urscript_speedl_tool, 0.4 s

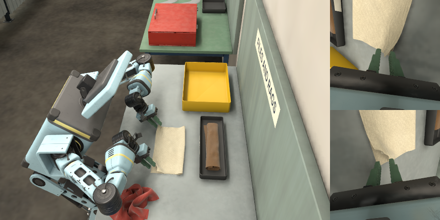R -100 1235 1023, 59 81 -6, 80 -59 -7, 21. L -72 1239 1313, 58 82 -5, -81 58 7, 20. Base. Camera 1276, -2 65 76, 100 3 0

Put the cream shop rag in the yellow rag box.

speedl(in_tool([0.009, 0.058, -0.061, 0.53, -0.01, 0.01]), a=5) # right
rq_move(175) # right
speedl(in_tool([0.009, -0.058, -0.065, -0.52, 0.00, 0.00]), a=5) # left
rq_move(175) # left
set_base([0.000, 0.000, 0.000])
